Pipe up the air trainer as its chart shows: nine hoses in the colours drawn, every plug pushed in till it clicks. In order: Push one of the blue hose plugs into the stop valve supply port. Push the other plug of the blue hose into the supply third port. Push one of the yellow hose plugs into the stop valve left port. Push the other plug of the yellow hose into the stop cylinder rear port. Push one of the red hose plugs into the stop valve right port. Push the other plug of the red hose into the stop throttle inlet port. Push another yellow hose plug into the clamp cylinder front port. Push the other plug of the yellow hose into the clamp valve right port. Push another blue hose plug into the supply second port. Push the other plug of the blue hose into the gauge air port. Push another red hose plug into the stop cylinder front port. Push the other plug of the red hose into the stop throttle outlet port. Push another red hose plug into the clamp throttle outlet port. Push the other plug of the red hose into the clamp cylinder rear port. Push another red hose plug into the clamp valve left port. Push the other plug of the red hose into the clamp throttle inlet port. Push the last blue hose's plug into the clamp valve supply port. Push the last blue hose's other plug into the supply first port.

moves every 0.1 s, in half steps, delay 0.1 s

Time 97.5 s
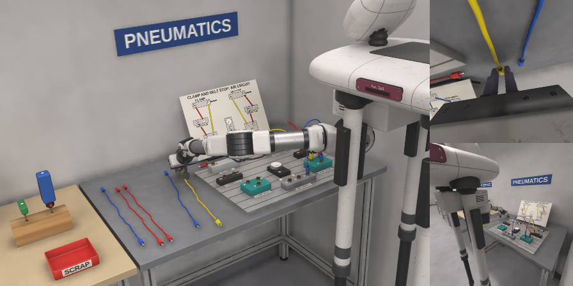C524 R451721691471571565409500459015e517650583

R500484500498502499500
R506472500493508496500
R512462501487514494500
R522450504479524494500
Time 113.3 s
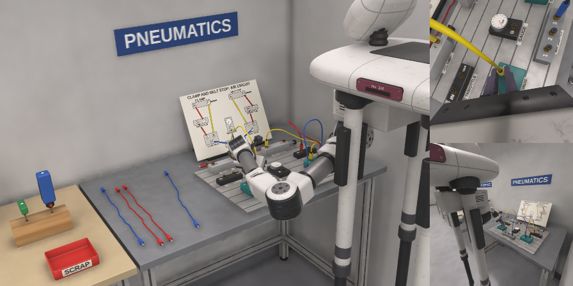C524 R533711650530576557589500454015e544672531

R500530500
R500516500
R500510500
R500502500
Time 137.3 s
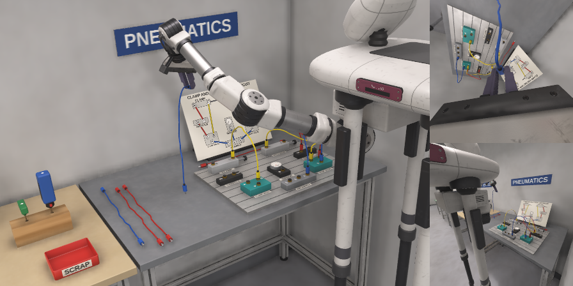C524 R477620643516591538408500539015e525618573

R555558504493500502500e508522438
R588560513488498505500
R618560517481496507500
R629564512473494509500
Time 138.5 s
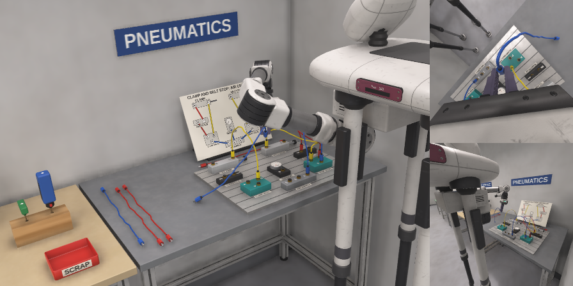C524 R547670640502594465400500494015e527613572

R602598523456458493500
R583596528459460489500
R570592531464464488500
R555584527473474491500
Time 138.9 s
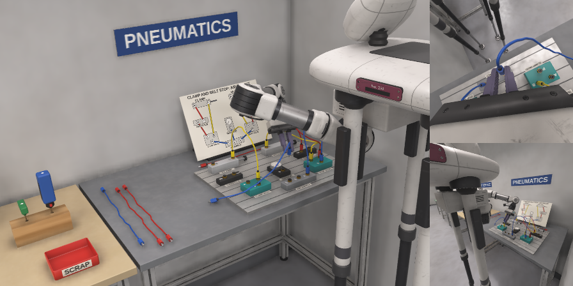C524 R564689645519580443405500468015e523617593

R539576523483486493500
R526566517489494495500e497540551
R517556515493496496500e501526542
R508534508
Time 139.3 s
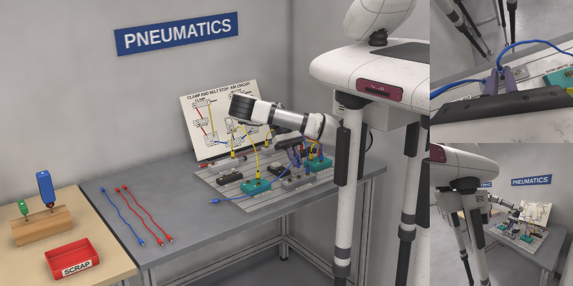C524 R572705650529570435409500459015e521629611

hold
hold
hold
R499500502
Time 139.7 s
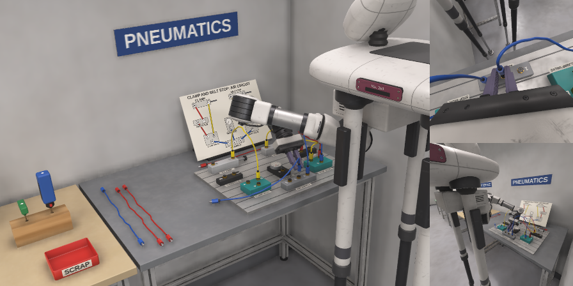C524 R573707650530571436409500459015e521630612

hold
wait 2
R499502502
R497504503
R497506503
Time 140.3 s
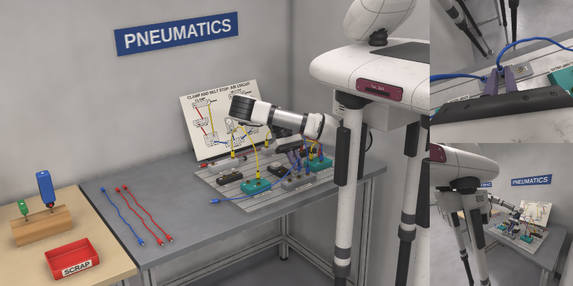C524 R573707650530571436409500459015e521630612

R499506504
R499510502
R500514500
R500514500
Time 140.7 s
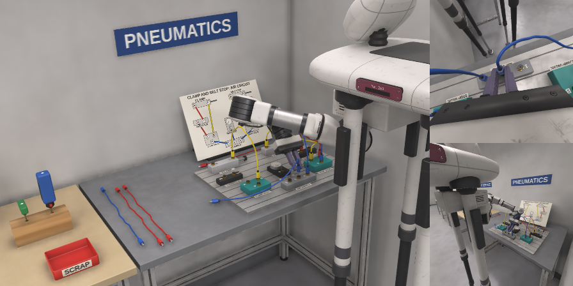C524 R572709651530571436409500459015e521632613

R500512500
R499510502
hold
hold
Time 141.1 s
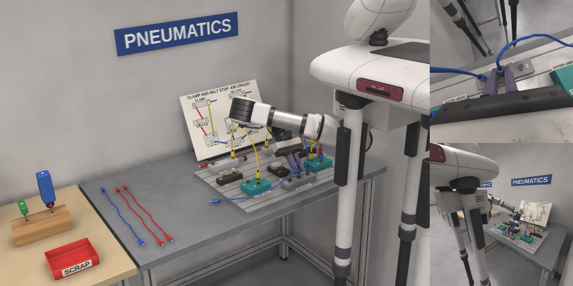C524 R573711651530570435409501459015e521633614

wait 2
R498508501
R498512501
R499516502
R499522502
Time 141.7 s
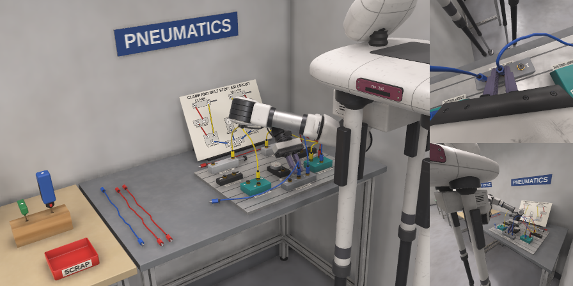C524 R573711651530570435409501459015e521633614

R499526502
R498526501
R498516501
R498508501
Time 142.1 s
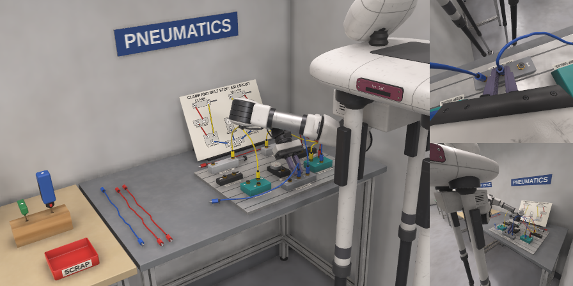C524 R573713651530569434409500459015e521635615

R499502502
R499496502
hold
hold
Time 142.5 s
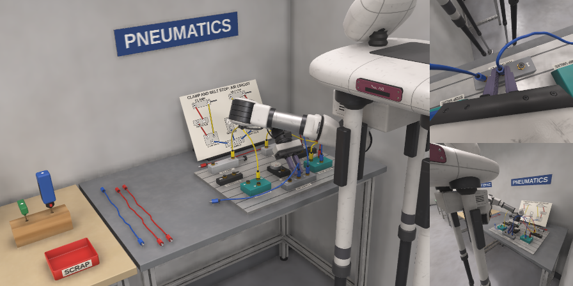C524 R573713651530570435409500459015e521634614

R497502503
R497508503
R497504503
R498500501
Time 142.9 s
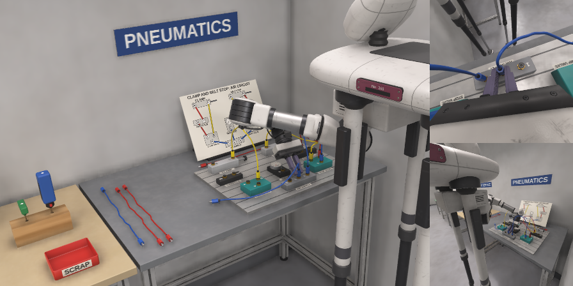C524 R573713651530570435409501459015e521634614

R499498502
hold
hold
R497498503499500502517
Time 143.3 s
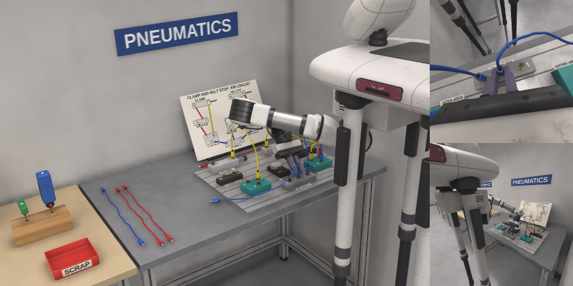C524 R573713651530570435409500459015e521634614

hold
hold
hold
R496494507
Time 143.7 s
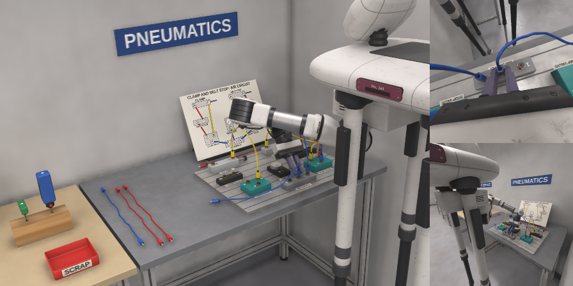C524 R572713651529570435409500459031e521634614

R495490511
R490480516502498501500
R484468521504496501500
R474452518509492505500
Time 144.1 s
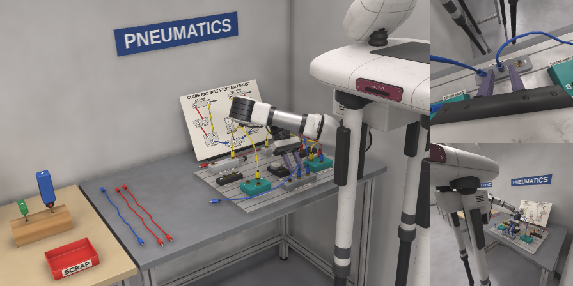C524 R570708654530571437410500457032e522631614

R463438513516486509500
R449426503523480514500e503440418
R442418493528474518500e499458386
R432416482534468521500e498486361
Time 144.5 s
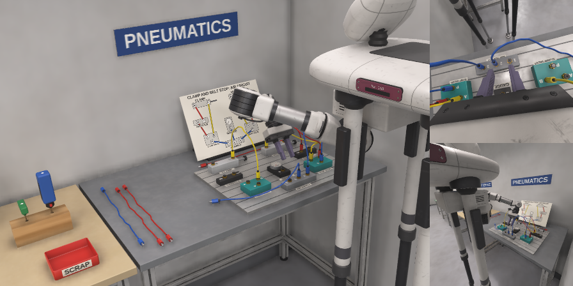C524 R560693655530583453416499445032e522621598

R422422473536464526500e508490353
R414436467535462532500e517502358
R406452465532462533500e527502368
R398470463530464535500e538494380
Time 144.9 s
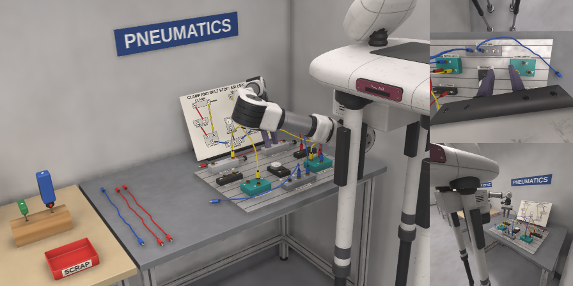C524 R542679649518597484435500424032e525620568

R391486459529464539500e546492390
R390500456526464542500e538520403
R391510459522464541500e528540417
R398528463520462543500e528532435
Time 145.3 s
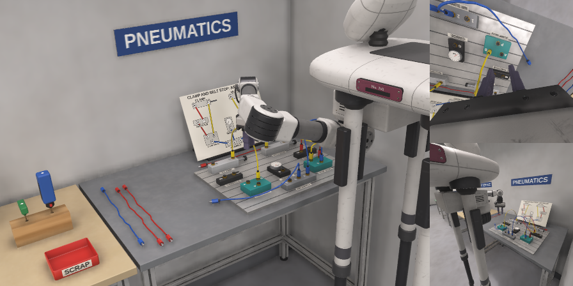C524 R519678639491599504457500410032e534623547

R408548465517462546500e526522449
R419568468512464547500
R429582473510464546500
R438594477509464546500
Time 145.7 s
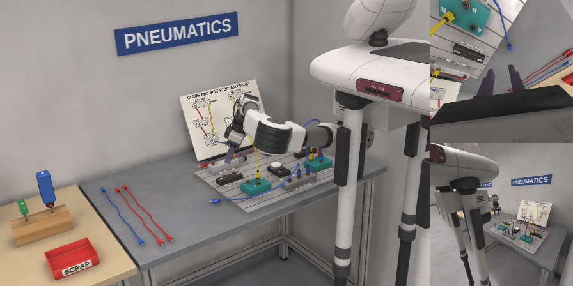C524 R503689633461592507480499402032e537627540

R447600480505468543500
R459594485502472538500e465538538
R466582489500478531500
R477566492499486520500
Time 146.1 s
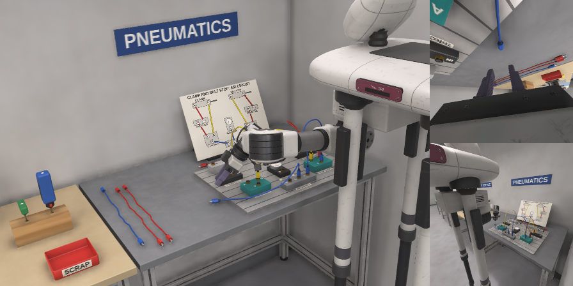C524 R491710628433575497505500400032e531636545

R489550495499490512500
R497532497
R498518499
R500508500
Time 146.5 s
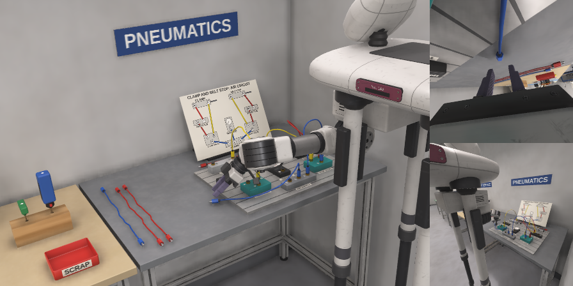C524 R489718627430571494509500400032e529642547

hold
hold
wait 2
R500508500499500496503
R500516500500500492500
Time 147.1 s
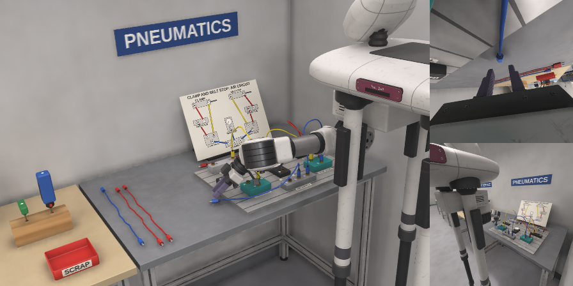C524 R490718627431572493509500400032e529643547

R498524499501500490500
R499526498501498490500
R501526498
R500520500501500498500
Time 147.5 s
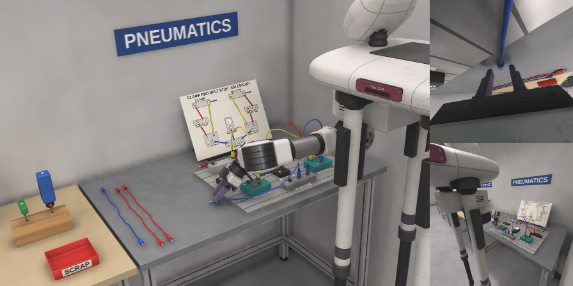C524 R489723627435576493510500401035e529645547

R500514500
R500510500
hold
hold
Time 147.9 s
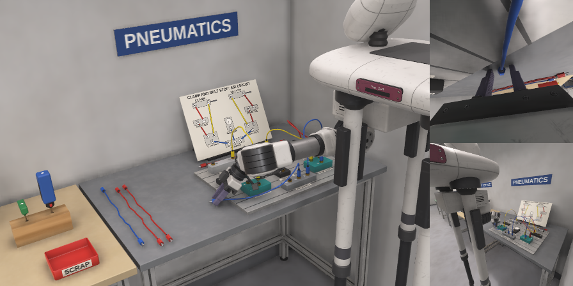C524 R489726627435576493510500400035e528647547

R500504500501500498466
hold
hold
hold
hold
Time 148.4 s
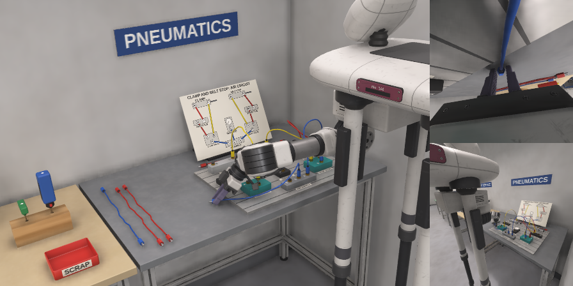C524 R489726627436576493510500401016e528647547

hold
R499502502
R499496502
R499488502e501484498
R498478499
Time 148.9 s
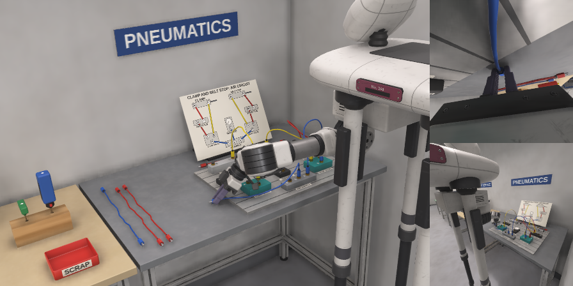C524 R490725627436576494510500400015e528646547

R500474500
R500482500
hold
hold
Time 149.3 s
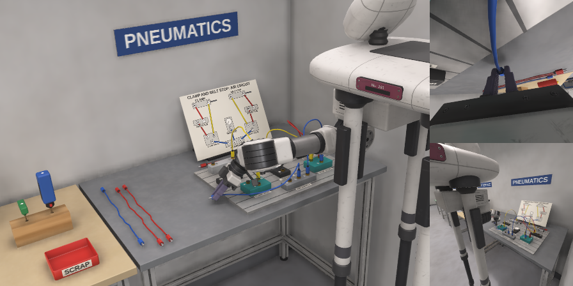C524 R489721627436576494510500400015e529643547

hold
R500494500
R502484499500502500500
R511470497499504496500
R522458495501508490500
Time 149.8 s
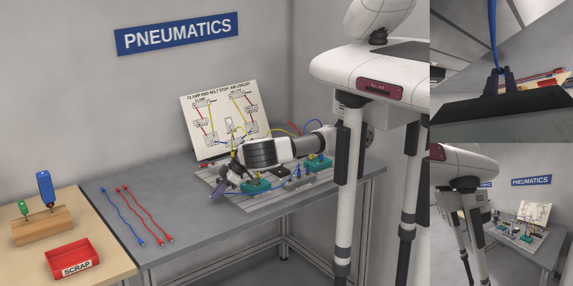C524 R490720627436576494509500400015e529642546

R537444491501514480500
R553432489501520473500
R570424486499528465500
R583424485497532458500
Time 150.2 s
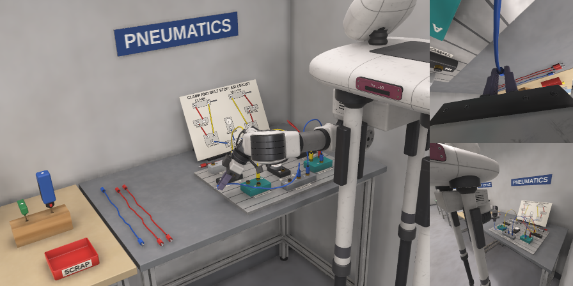C524 R497708626446584500500500400015e535633539

R589432493493534455500
R594444504491536454500
R598458520488536453500
R601470533483536454500
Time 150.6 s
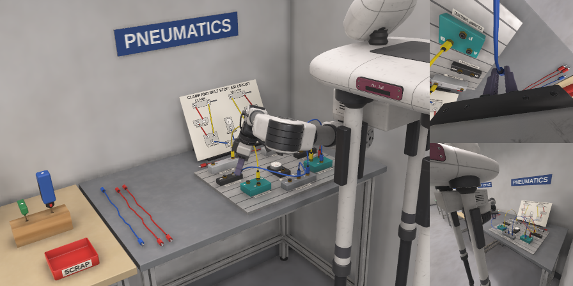C524 R516694624475597506475500403015e545622533

R603484548481536456500
R604496561478536457500
R599506570476536458500e423516624
R590510576473536460500e426526646
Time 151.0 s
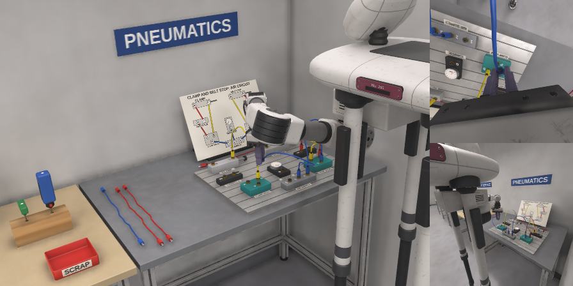C524 R537690634507600496451500413015e534621547

R575518584470536463500e433534666
R561526591470534465500
R548536593469534469500
R536542590472532474500
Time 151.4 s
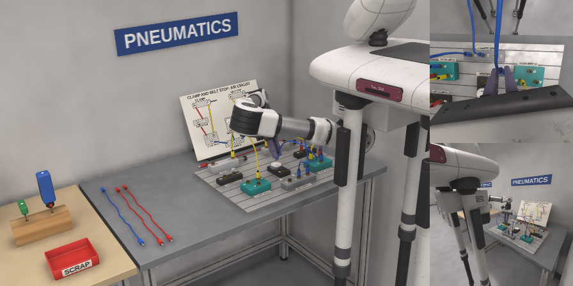C524 R555694654531589467427500431015e519630590

R525546577476526481500
R517546560481518487500e514536618
R510540540488512493500e518508581
R505532522493508496500e512504547
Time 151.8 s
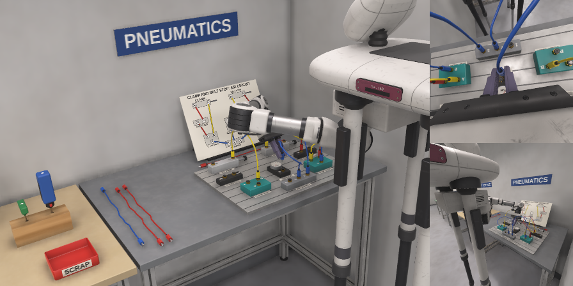C524 R560704669536576446416500445015e521638616

R502522509
R501514502
R500506500
R500502500
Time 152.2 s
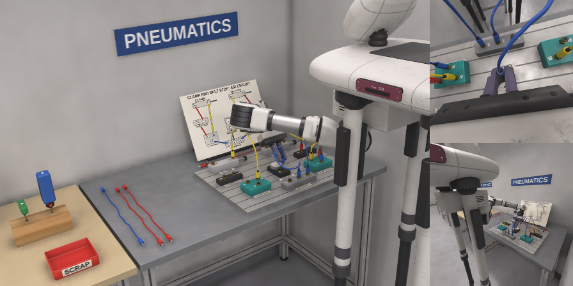C524 R560708671535575444415500447015e521639619

hold
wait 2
R498506499
R496510499
R498514499
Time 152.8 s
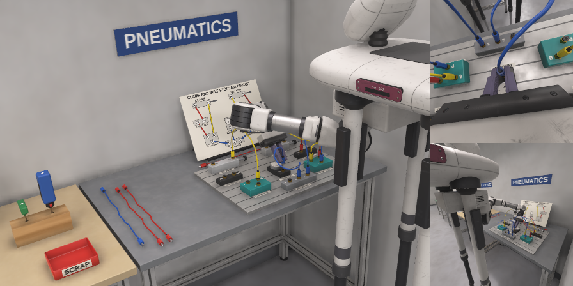C524 R560709671535575444415500447015e521640619

R500514500
R500516500
R500514500
R498510501
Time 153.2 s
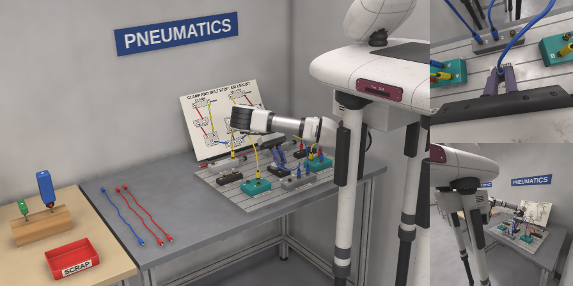C524 R560712671535575444415500447015e521642619

hold
hold
R498508501
R498512501
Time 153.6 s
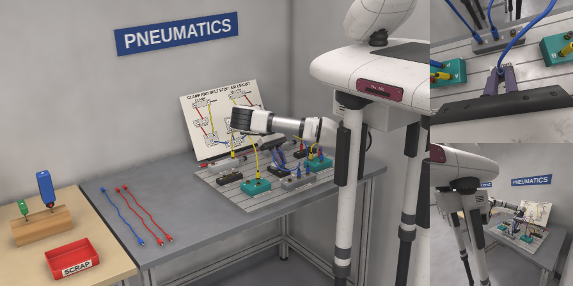C524 R560712671535575444415500447015e521642620

R498516501
R498522501
R498528501
R498528501
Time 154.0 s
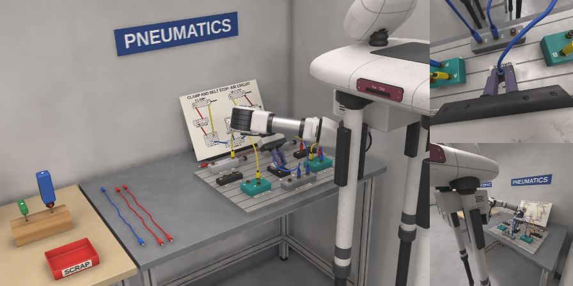C524 R560713671536574443415500447015e521643620

R498516501
R498510501
R498502501
R498496501
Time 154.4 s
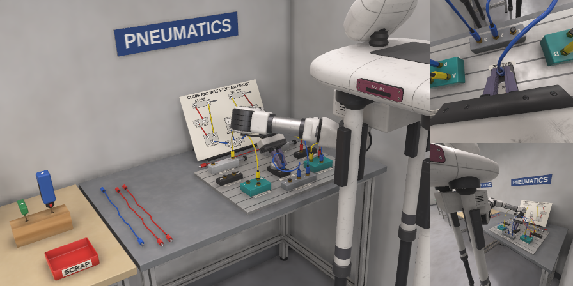C524 R560714671536574443415500447015e521643620

hold
hold
R498498501500500500517
R498500501
hold
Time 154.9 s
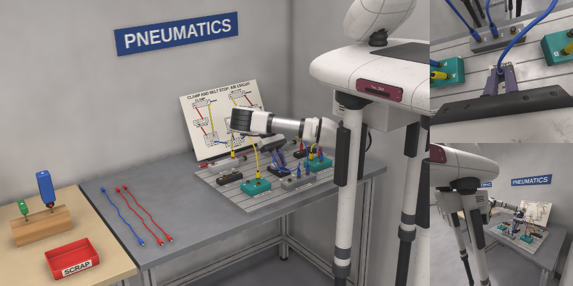C524 R560714671536575444415500447015e521643620

hold
R497496505
R493490511
R489480520501502502500
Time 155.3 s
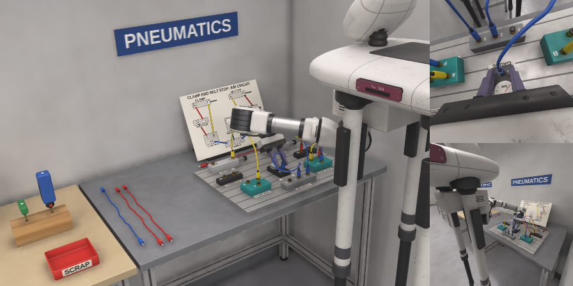C524 R559714671535575444415500447032e521643620

R482472530503504503500
R468466543509510505500
R454462556516518508500e518458532
R445460568524528512500e526442536
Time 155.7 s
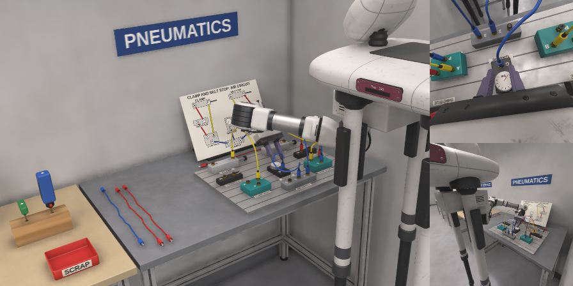C524 R554707679531578446413500451032e524637625

R438458579531536515500e525448531
R434462586538542512500
R436466593543546511500
R451474599545548508500
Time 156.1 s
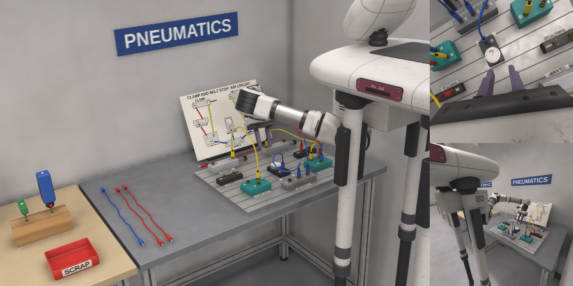C524 R541699696510591461403501477032e528629630

R469480608547548504500e503510511
R487488612548548500500
R502496616547548496500
R518500619548548492500
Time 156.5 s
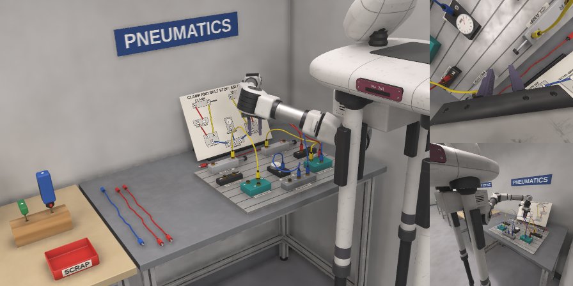C524 R535695718500600492401501512032e529632634

R528504619547548488500
R541514610545548485500
R554522599543548480500
R569532584542548476500
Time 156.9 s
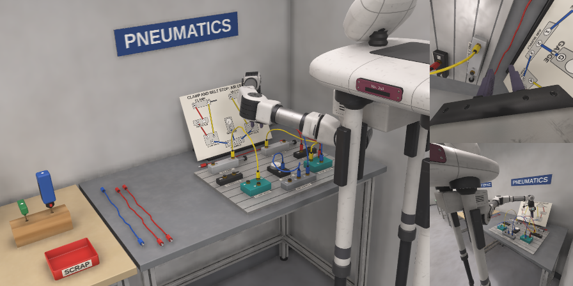C524 R542696742512597522411501546032e531643640

R580542571538548473500
R588550559535546470500
R588554550531542469500
R576556541526536472500
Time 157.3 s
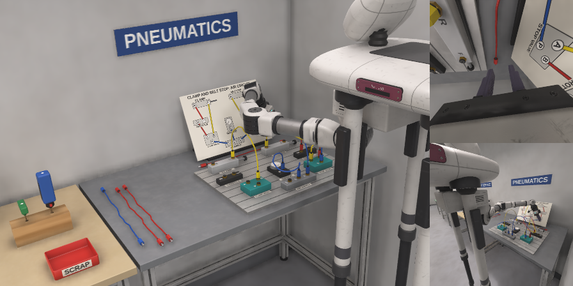C524 R558705757541584537432501573032e535661646

R562552531518528478500
R542544520512520485500
R526534513507512489500
R511524507
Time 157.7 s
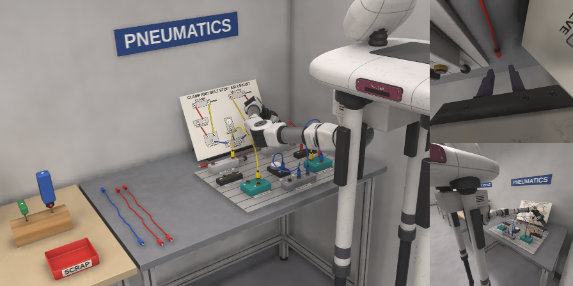C524 R570715763559572537447500585032e542672651

R504514501
R501508498500500500500
hold
hold
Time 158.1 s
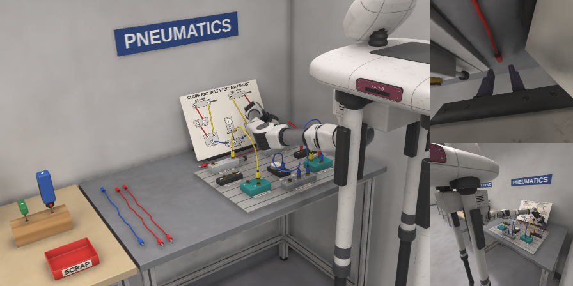C524 R571718763561571536448500586032e543673652

hold
hold
R500506500
R502516501
R502524501
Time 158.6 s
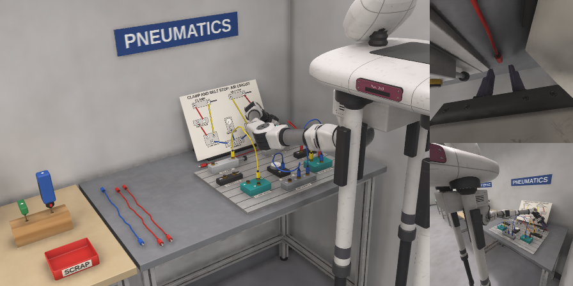C524 R571719763561571536448500586032e543673652

R502524501
R500522500502502501500
R500520500
R500516500500500500500
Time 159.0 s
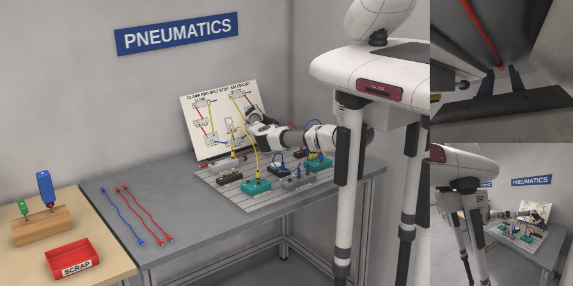C524 R571724763561571536449500586032e544675652

R500510500
hold
hold
R500502500500500500469
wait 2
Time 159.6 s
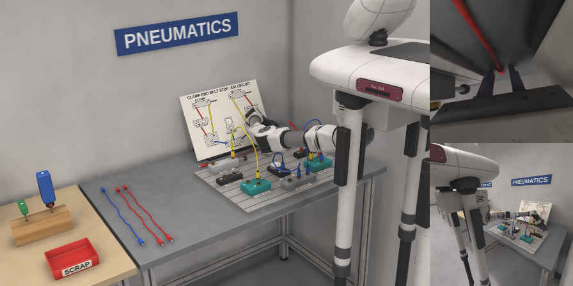C524 R571726763561571536449500586032e544676652

R499502502
hold
hold
R500500500
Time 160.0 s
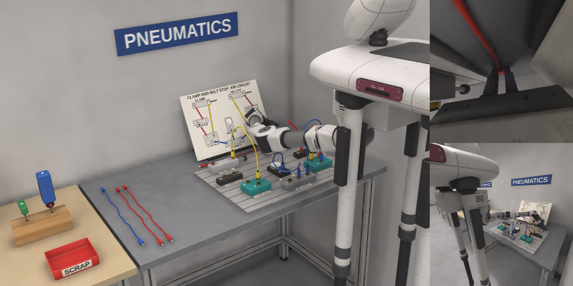C524 R571726763561571536449500586015e545676652

R500494500
R500486500
R500476500
R500474500
